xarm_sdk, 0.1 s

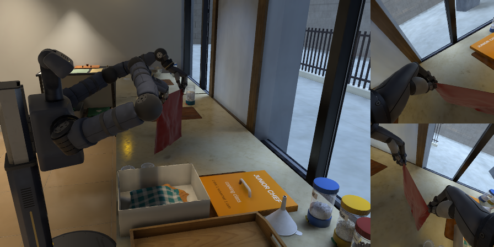R 497 -69 331, 10 34 -94, 96 -26 0, 0, tips 13 46 125, 22 50 126, 4 51 127, -12 47 122, -28 49 109. L 701 86 323, -7 -25 -97, -94 34 -2, 0, tips 16 -47 124, 22 -56 127, 4 -45 125, -13 -47 122, -28 -48 110. Base. Camera -28 -1275 707, 45 82 -35, 88 -48 1
right.set_servo_cartesian([497.5, -69.0, 330.9, 179.7, -20.4, 74.8])
right.set_gripper_position(0)
right.move_thumb(12.6, 45.8, 124.7)
right.move_index(22.0, 50.3, 125.6)
right.move_middle(3.7, 51.1, 126.6)
right.move_ring(-12.4, 46.8, 122.0)
right.move_little(-27.8, 49.0, 109.5)
left.set_servo_cartesian([700.5, 86.3, 322.8, -178.9, -15.1, -110.4])
left.set_gripper_position(0)
left.move_thumb(15.6, -47.3, 124.4)
left.move_index(22.0, -56.2, 127.1)
left.move_middle(4.1, -45.4, 125.3)
left.move_ring(-13.0, -47.0, 121.6)
left.move_little(-27.9, -48.4, 109.6)
base.move(0.0, 0.0, 0.0)

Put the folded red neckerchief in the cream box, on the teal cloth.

right.set_servo_cartesian([495.0, -68.1, 325.2, 180.4, -21.8, 74.3])
right.move_thumb(16.2, 63.2, 118.2)
right.move_index(20.5, 41.9, 121.8)
right.move_middle(4.5, 43.8, 122.6)
right.move_little(-27.6, 49.5, 109.4)
left.set_servo_cartesian([700.8, 86.2, 325.1, -179.8, -13.9, -111.2])
left.move_thumb(16.5, -62.7, 118.4)
left.move_index(20.3, -42.8, 122.3)
left.move_middle(4.4, -42.7, 123.7)
left.move_ring(-12.9, -47.7, 121.6)
left.move_little(-27.7, -49.2, 109.5)
